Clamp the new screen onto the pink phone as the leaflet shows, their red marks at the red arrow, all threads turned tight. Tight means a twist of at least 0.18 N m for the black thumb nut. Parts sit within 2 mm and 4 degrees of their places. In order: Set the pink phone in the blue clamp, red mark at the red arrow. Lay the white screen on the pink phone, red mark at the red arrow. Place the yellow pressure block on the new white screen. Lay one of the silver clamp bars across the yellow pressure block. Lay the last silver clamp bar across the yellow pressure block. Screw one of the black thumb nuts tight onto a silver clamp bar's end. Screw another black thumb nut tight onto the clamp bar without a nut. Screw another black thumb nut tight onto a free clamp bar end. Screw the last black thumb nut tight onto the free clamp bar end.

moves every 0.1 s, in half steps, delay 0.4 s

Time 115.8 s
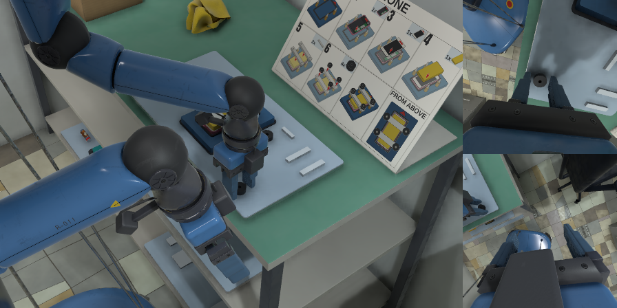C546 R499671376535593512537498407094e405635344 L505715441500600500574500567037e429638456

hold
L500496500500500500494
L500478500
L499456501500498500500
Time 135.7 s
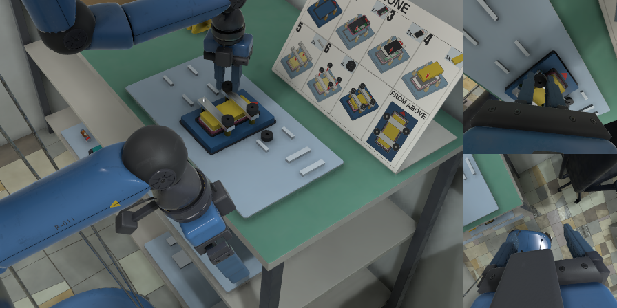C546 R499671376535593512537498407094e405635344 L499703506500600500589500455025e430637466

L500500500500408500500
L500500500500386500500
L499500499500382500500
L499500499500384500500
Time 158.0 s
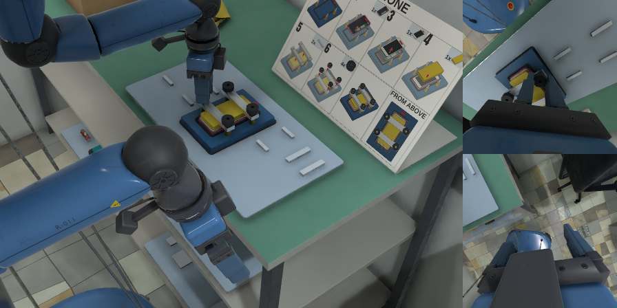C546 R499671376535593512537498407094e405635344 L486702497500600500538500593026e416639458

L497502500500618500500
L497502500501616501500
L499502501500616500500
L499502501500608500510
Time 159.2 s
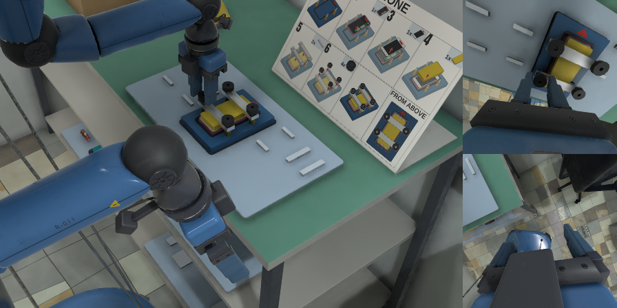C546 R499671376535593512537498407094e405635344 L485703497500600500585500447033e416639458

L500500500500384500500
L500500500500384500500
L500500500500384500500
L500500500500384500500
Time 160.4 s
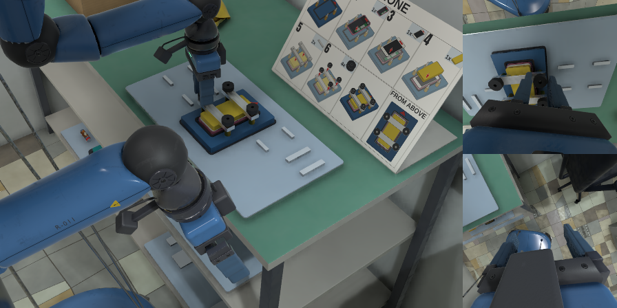C546 R499671376535593512537498407094e405635344 L485703497500600500447500585033e416639458

L500500500500384500500
L500500500500384500500
L500498500500384500500
L500498500500382500500
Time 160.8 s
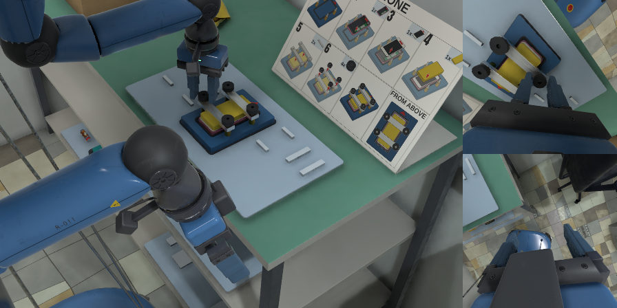C546 R499671376535593512537498407094e405635344 L485703497500600500401500512033e416639458

L500500500501384501500
L500500500501384501500
L500500500501384499500
L500500500501390499489
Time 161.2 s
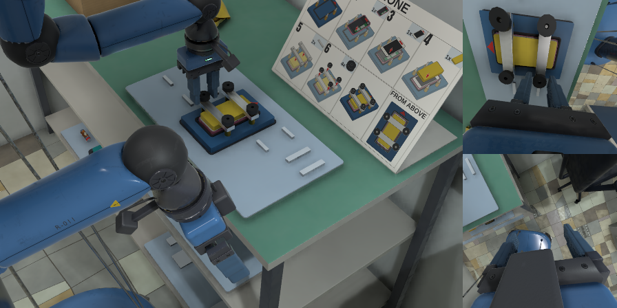C546 R499671376535593512537498407094e405635344 L486703497500600500428500430033e416639458

L499500499500430500500
L499498499500480500500
L499498499500542500500
L499498499500594500500
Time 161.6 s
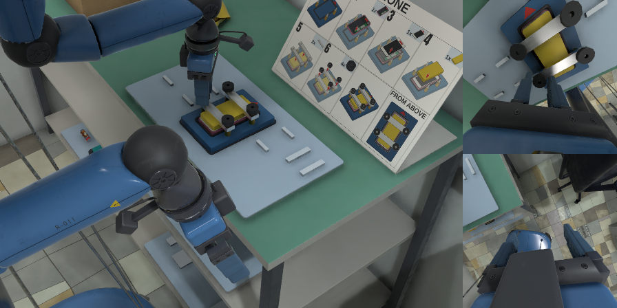C546 R499671376535593512537498407094e405635344 L486703497500600500509500400033e416639458

L499500499500614500494
L499500499499616501500
L499498499499616501500
L499498499499618501500
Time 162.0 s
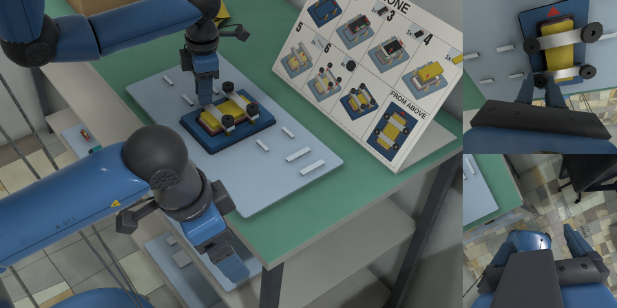C546 R499671376535593512537498407094e405635344 L485703497500600501505501400026e416639458

L499498499499616501500
L499498499499616501500
L499500499499616501500
L499500499499618501500
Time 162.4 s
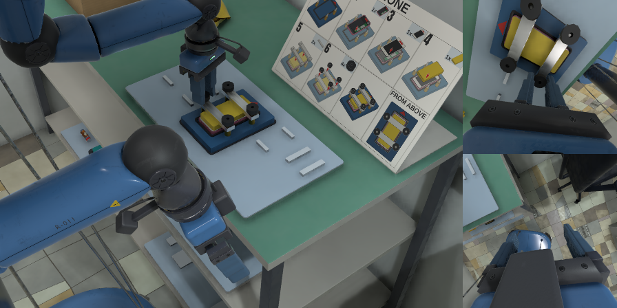C546 R499671376535593512537498407094e405635344 L486703497500600501425500434026e416639458

L499498499499616501500
L499498499499616501500
L499498499501616501500
L499498499500616500500
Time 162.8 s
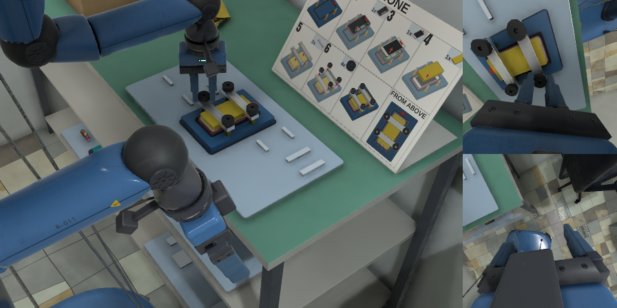C546 R499671376535593512537498407094e405635344 L486703497500600500401500517026e416639458

L499500499500616500500
L499500499501618501500
L499500499501618501500
L499500499500616500500
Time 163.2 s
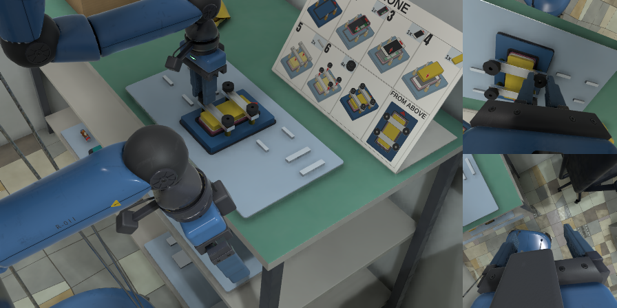C546 R499671376535593512537498407094e405635344 L486703497500600500451500587026e416639458

L499500499500616500500
L499500499500616500500
L499500499500616500500
L499500499501618501500
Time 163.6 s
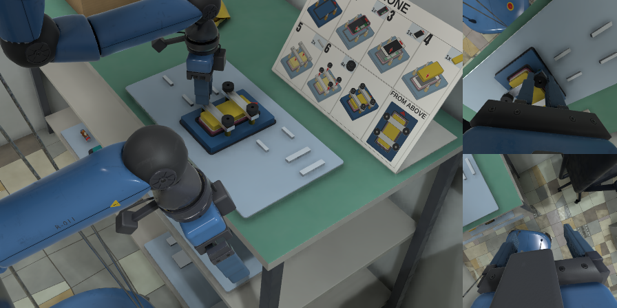C546 R499671376535593512537498407094e405635344 L486703497500600500538500593026e416639458

L499500499501616501500
L499500499499608501500
L499500499499568501500
hold
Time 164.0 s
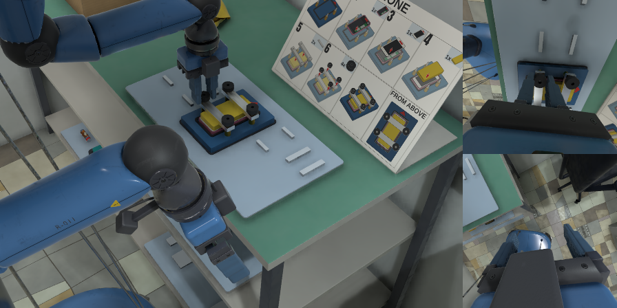C546 R499671376535593512537498407094e405635344 L486703497500600500592500540026e416639458

hold
hold
L499498499500502500510
L499498499500498500507
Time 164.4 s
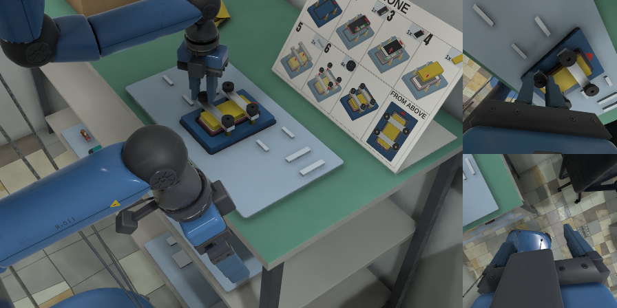C546 R499671376535593512537498407094e405635344 L486703497500600500594500467026e416639458

L499498499500454500500
L499498499500406500500
L500500500500386500500
L501500501500384500500
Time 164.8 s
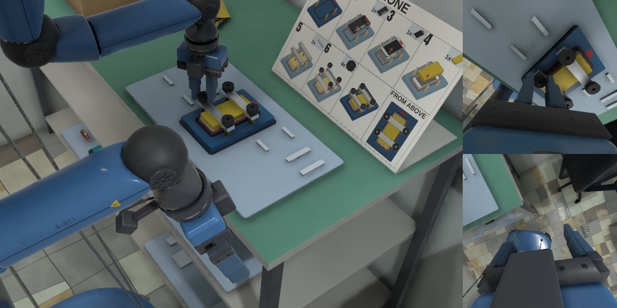C546 R499671376535593512537498407094e405635344 L486703497500600500594500467026e415639458

L501500501500384500500
L500500500500384500500
L500500500500384500500
L500498500500384500500
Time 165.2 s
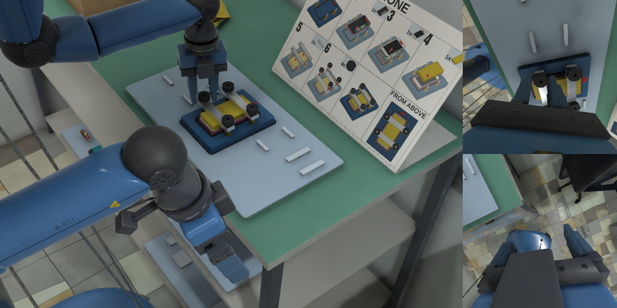C546 R499671376535593512537498407094e405635344 L485703496500600500590500544033e415639458

L500498500500384500500
L500500500500384500500
L500500500500384500500
L500500500500384500500
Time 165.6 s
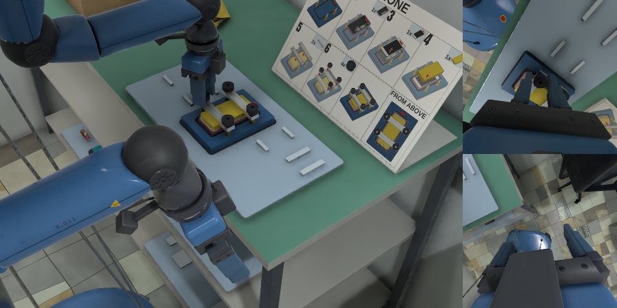C546 R499671376535593512537498407094e405635344 L485703497500600500522500597033e416639458

L500500500500384500500
L500500500500384500500
L500498500500384500500
L500498500501384499500
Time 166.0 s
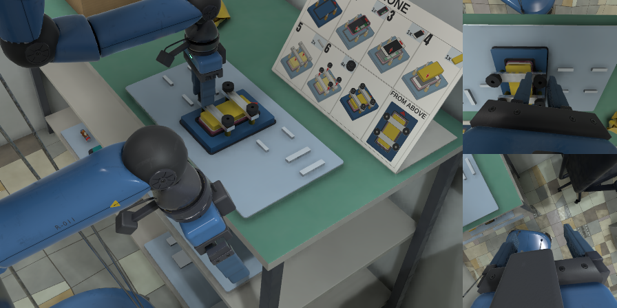C546 R499671376535593512537498407094e405635344 L485703497500600500438499579033e416639458

L500500500501382499500
L499500499500382500500
L500500500500384500500
L500500500500384500500
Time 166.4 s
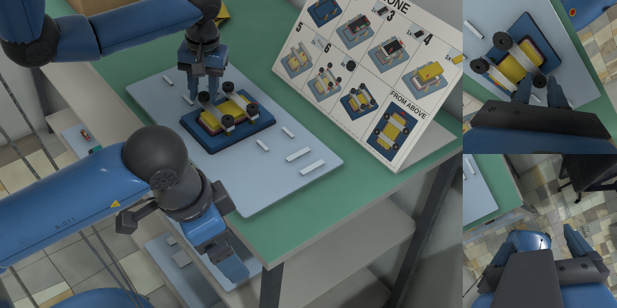C546 R499671376535593512537498407094e405635344 L486703497500600501400500501033e416639458

L500500500501384499500
L500498500501384499500
L500498500500384500500
L500500500500392500489
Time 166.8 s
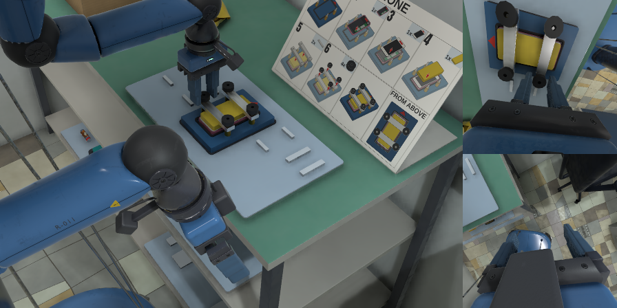C546 R499671376535593512537498407094e405635344 L485703496499600500437500423033e416639458

L500500500500430500500
L500500500500480500500
L500500500500542500500
L499500499500594500500
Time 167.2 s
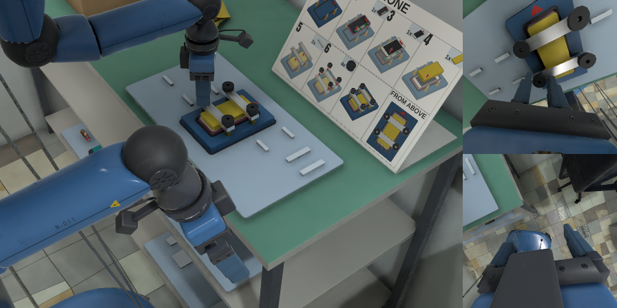C546 R499671376535593512537498407094e405635344 L486703497500600500518500402033e416639458

L499500499500614500500
L499500499500616500494
L499500499500616500500
L499500499500618500500
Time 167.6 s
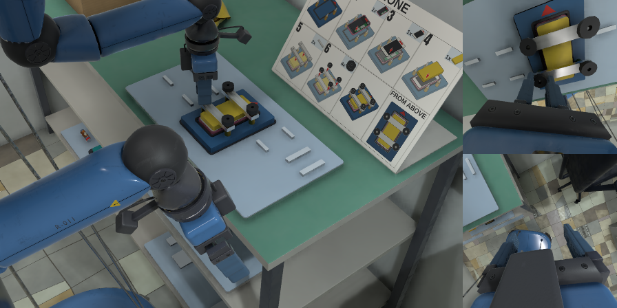C546 R499671376535593512537498407094e405635344 L485703497500600500494500400026e416639458

L499500499499616501500
L499500499499616501500
L499500499499616501500
L499500499499616501500
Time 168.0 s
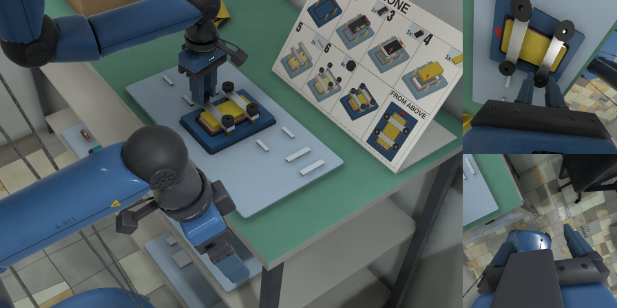C546 R499671376535593512537498407094e405635344 L485703497500600501425500434026e416639458

L499500499499618501500
L499500499500616503500
L499500499501616501500
L499500499500616500500
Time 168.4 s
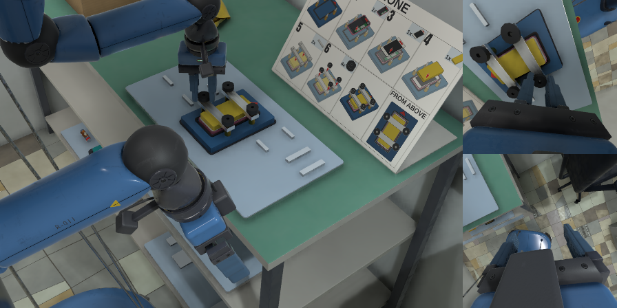C546 R499671376535593512537498407094e405635344 L486703497500600500404500527026e416639458

L499500499500618503500
L499500499500618503500
L499500499500616500500
L499500499500616500500
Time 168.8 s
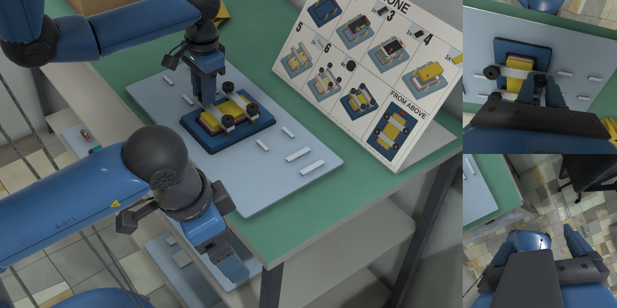C546 R499671376535593512537498407094e405635344 L486703497500600500461500592026e416639458

L499500499500616500500
L499500499500616500500
L499500499500618500500
L499500499500618500500
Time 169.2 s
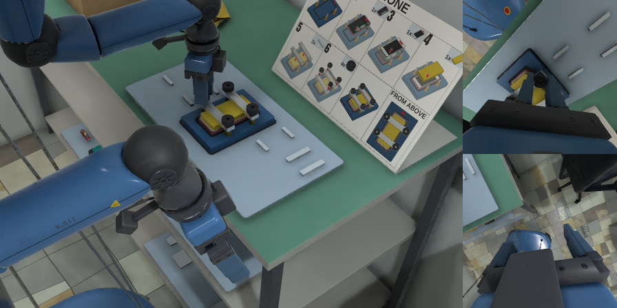C546 R499671376535593512537498407094e405635344 L486703497500600500537500593026e416639458

L499500499500616500500
L499500499500616500500
L499500499501616501500
L499500499501608501510
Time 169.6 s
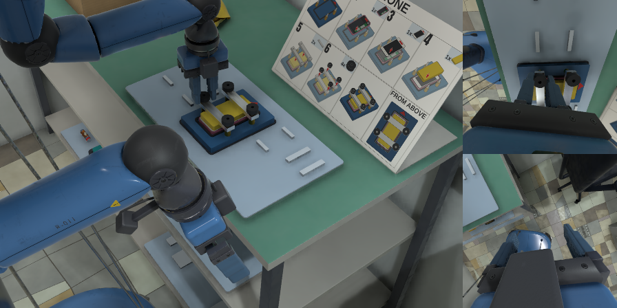C546 R499671376535593512537498407094e405635344 L486703497500600500598500518026e416639458

L499500499500570500507
L499500499499520501500
L499500499499458501500
L500498500500406500500
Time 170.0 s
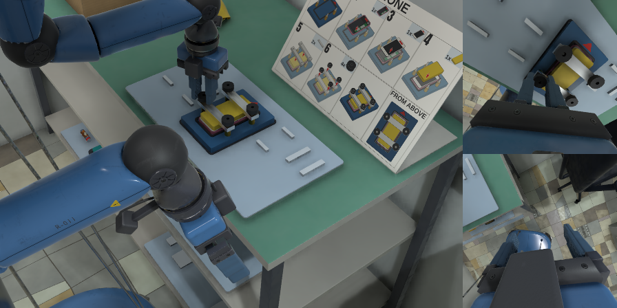C546 R499671376535593512537498407094e405635344 L485703497500600501577500437026e415639458

L501498501500386500500
L500500500500384500500
L500500500500384500500
L500500500500384500500
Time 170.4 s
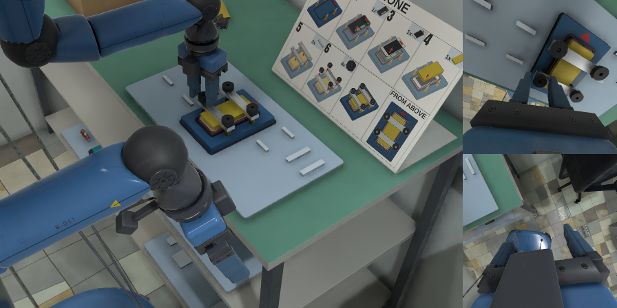C546 R499671376535593512537498407094e405635344 L485703496500600500590500457033e416639458

L500498500501384501500
L500498500501384501500
L500500500501384499500
L500500500501384499500
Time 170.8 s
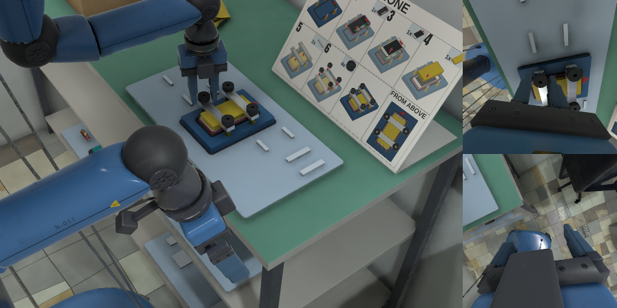C546 R499671376535593512537498407094e405635344 L485703497500600500590500543033e416639458

L500500500500382500500
L500500500500382500500
L500500500500384500500
L500500500500384500500
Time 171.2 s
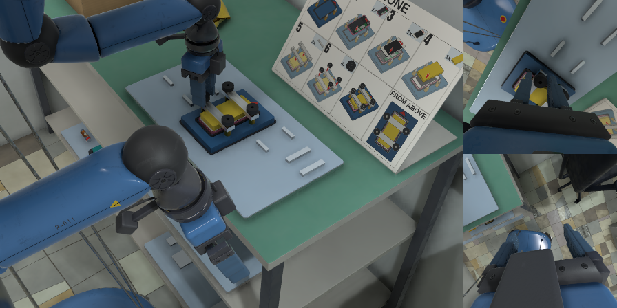C546 R499671376535593512537498407094e405635344 L485703496500600501534499594033e416639458

L500498500500384500500
L500498500501384499500
L500500500501384499500
L500500500499384499500
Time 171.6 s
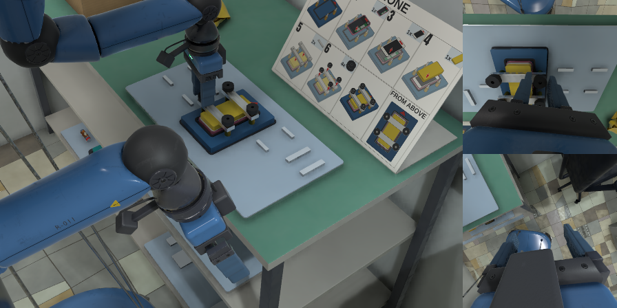C546 R499671376535593512537498407094e405635344 L485703497499600500438499578033e416639458

L500500500499384499500
L500500500500384500500
L500500500500384500500
L500498500500384500500
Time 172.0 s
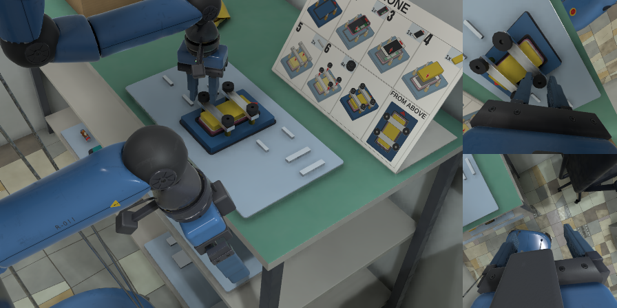C546 R499671376535593512537498407094e405635344 L485703497500600500400500501033e416639458

L500498500500384500500
L500500500501392499500
L500500500501432499500
L499500499500476500500
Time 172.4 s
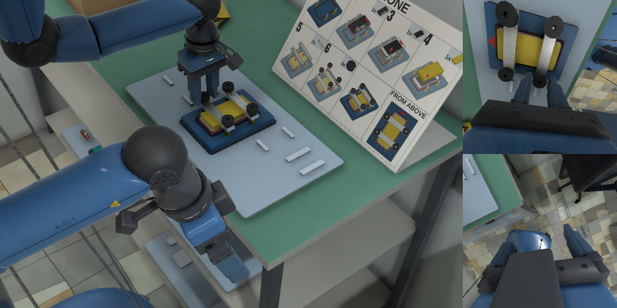C546 R499671376535593512537498407094e405635344 L485703497500600500436500423033e416639458

hold
L500500500
L500500500500502500489
L500500500500504500500
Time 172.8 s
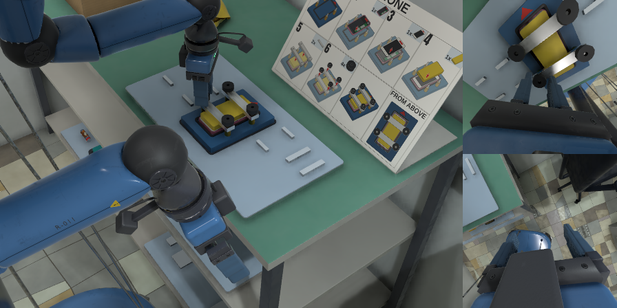C546 R499671376535593512537498407094e405635344 L485703496500600500484500401033e416639458

L500498500500516500500
L499498499500554500500
L499498499500594500500
L499498499499612501500
L499498499500616500494
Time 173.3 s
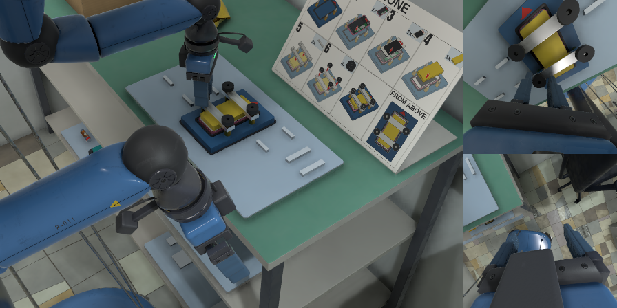C546 R499671376535593512537498407094e405635344 L485703497500600500481500402026e416639458

L499498499500616500500
L499498499500616500500
L499498499500616500500
L499498499500616500500
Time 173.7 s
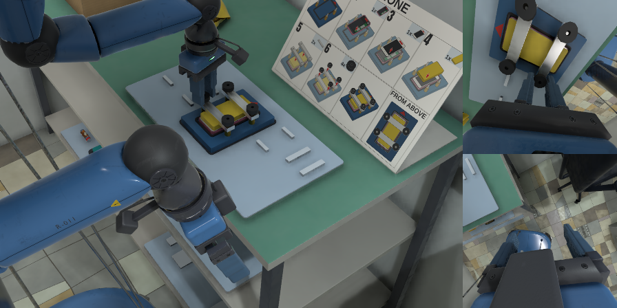C546 R499671376535593512537498407094e405635344 L486703497500600500422500438026e416639458

L499500499500616500500
L499500499501614501500
L499498499501614501500
L499498499499616501500
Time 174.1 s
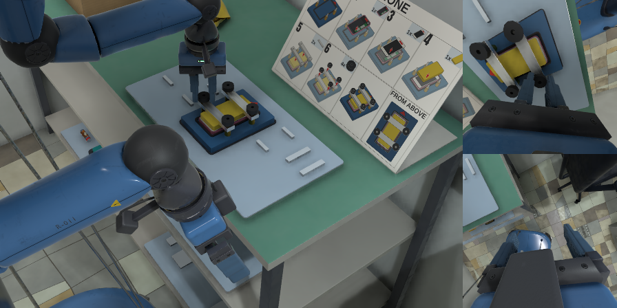C546 R499671376535593512537498407094e405635344 L486703497500600500402500522025e416639458

L499498499499616501500
L499498499501616501500
L499498499500616500500
L499498499500616500500
